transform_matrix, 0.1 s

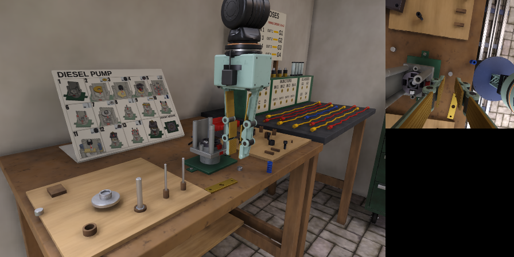R 517 -78 63, -1 0 -100, -100 -3 1, 29. Camera 141 435 283, 71 -65 -26, -68 -74 1
matrix: 0.031 -1.000 -0.006 0.517 -1.000 -0.031 0.000 -0.078 0.000 0.006 -1.000 0.063; gripper: 0.029

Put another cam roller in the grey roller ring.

matrix: 0.031 -1.000 0.002 0.517 -1.000 -0.031 -0.003 -0.078 0.003 -0.002 -1.000 0.049
